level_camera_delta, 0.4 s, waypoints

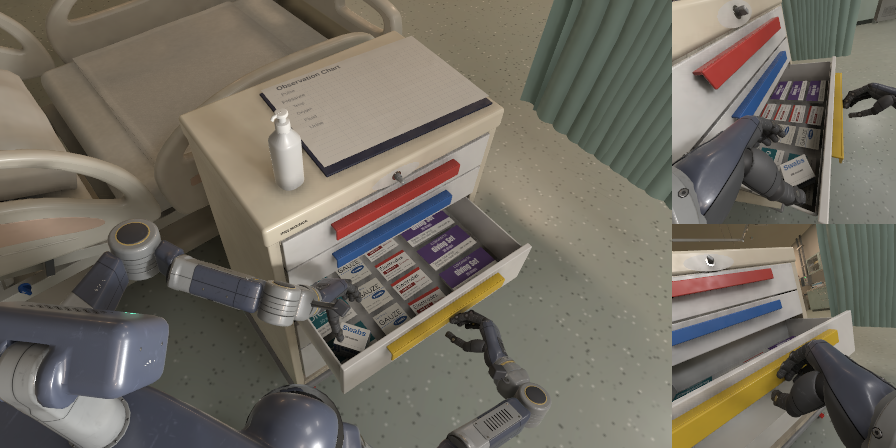R 260 1068 529, -73 49 49, 39 -29 87, 20, tips 15 29 124, 20 61 125, 4 66 125, -12 66 122, -27 68 109. L 10 957 502, 34 93 -14, -35 -2 -94, 84, tips 14 3 125, 21 -96 125, 4 -97 125, -12 -97 122, -28 -97 106. Camera 1165, -1 78 62, 100 2 0

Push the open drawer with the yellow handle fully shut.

R446501578502504503504t500500500i501508501m500500499r500500500l500500500 L499500501500500500499t500499500i500500501m500500500r500500500l500500500
